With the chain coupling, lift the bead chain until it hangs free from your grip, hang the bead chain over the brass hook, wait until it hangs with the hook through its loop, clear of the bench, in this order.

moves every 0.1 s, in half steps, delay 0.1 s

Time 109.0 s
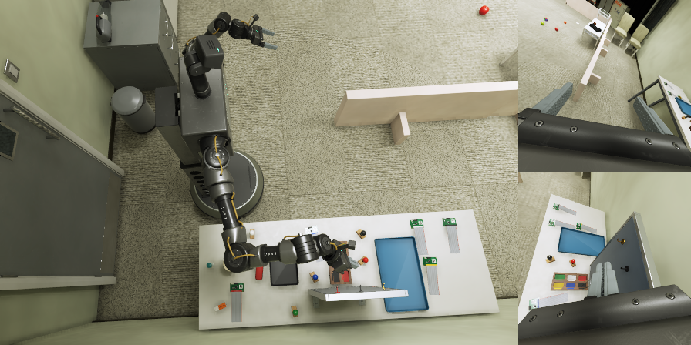C572 R588816262573562470514445418002e480792269 L516857554591541499511474404110e405864544

R544504488482520499500
R534504494484516500500
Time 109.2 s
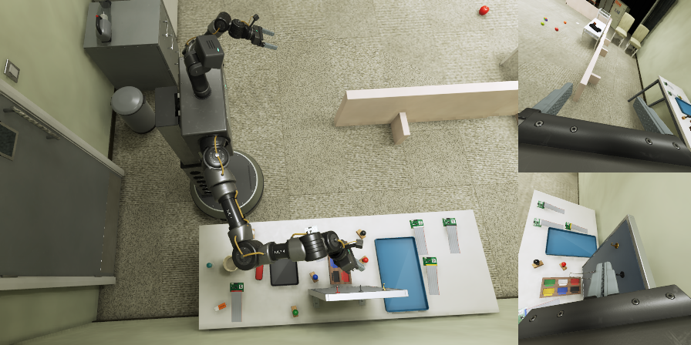C572 R593816260570560461507439421002e487794272 L516857554591541499511474404110e405864544

R524504498488514500500
R517502498491510499500
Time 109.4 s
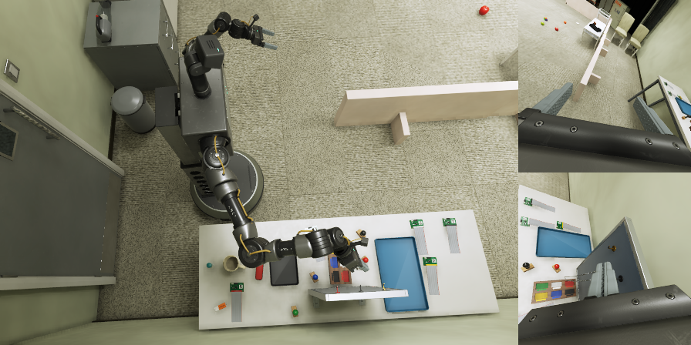C572 R596817260568557454503435424002e492795274 L516857555591541499511474404110e405864544

R512502500494508499500
R506502501
